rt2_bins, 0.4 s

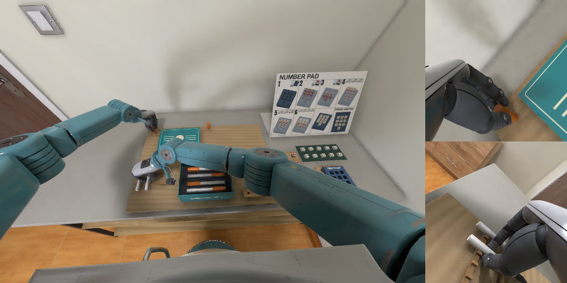R 397 241 831, 0 17 -98, 1 98 17, 1, tips 15 34 124, 16 57 125, 7 44 73. L 669 262 850, 0 0 -100, -99 17 0, 8, tips 15 -34 125, 24 -56 126, 7 -58 126. Base. Camera 132 -5 1391, 62 -4 -78, -6 -100 0

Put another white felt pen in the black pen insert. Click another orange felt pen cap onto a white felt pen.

0 128 128 128 128 128 128 255 128 130 127 128 127 127 128 128 126 128 128 128 128 128 128 255 129 122 126 128 128 127 128 128 127 128 128 128
